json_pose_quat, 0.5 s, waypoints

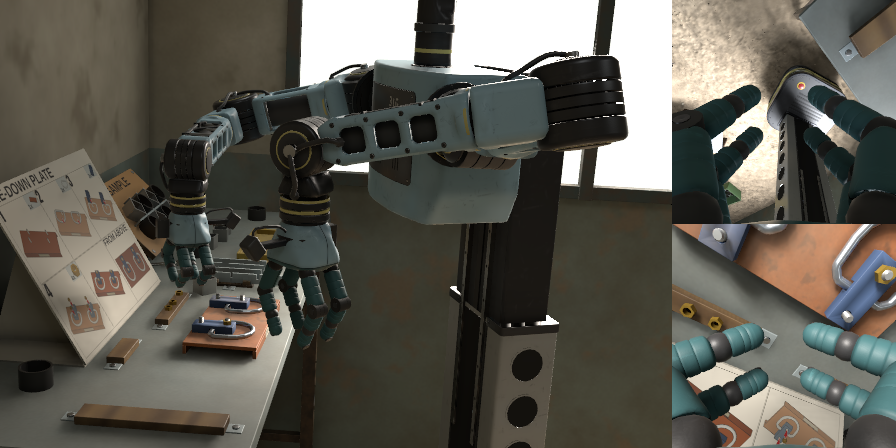R 424 -118 76, 0 0 -100, -18 98 0, 23, tips 19 -20 109, 19 19 109, -19 19 109, -19 -19 109. L 341 337 171, -1 1 -100, 47 -88 -1, 33, tips 19 25 131, 19 -25 131, -19 -25 131, -19 25 131. Base. Camera 591 1291 546, -28 -93 -24, -96 28 4
{"right": {"position": [0.424, -0.118, 0.076], "rotation": [0.002, -0.090, 0.996, 0.001], "gripper": 0.023, "thumb": [0.019, -0.020, 0.109], "index": [0.019, 0.019, 0.109], "middle": [-0.019, 0.019, 0.109], "ring": [-0.019, -0.019, 0.109]}, "left": {"position": [0.341, 0.337, 0.171], "rotation": [0.005, -0.970, -0.243, 0.001], "gripper": 0.033, "thumb": [0.019, 0.025, 0.131], "index": [0.019, -0.025, 0.131], "middle": [-0.019, -0.025, 0.131], "ring": [-0.019, 0.025, 0.131]}, "base": [0.000, 0.000, 0.000]}

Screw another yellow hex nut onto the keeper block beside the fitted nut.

{"right": {"position": [0.441, -0.152, 0.077], "rotation": [0.002, -0.562, 0.827, -0.001], "thumb": [0.019, -0.020, 0.110], "middle": [-0.019, 0.020, 0.109]}, "left": {"position": [0.341, 0.337, 0.170], "thumb": [0.019, 0.024, 0.131], "middle": [-0.019, -0.026, 0.131]}}
